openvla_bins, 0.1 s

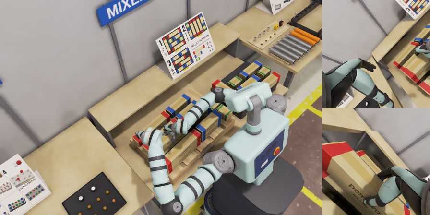R 52 161 1657, 9 60 80, -69 -54 49, 51, tips 13 9 105, 17 73 106, 3 73 105. L -73 170 1364, 9 60 79, 67 55 -50, 81, tips 13 10 103, 18 -89 104, 3 -90 105. Base. Camera 1674, -9 -60 -80

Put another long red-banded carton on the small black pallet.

130 117 119 128 128 128 116 128 128 128 128 128 128 128 128 128 128 128 128 128 128 128 255 128 128 128 128 128 128 128 128 128 128 128 128
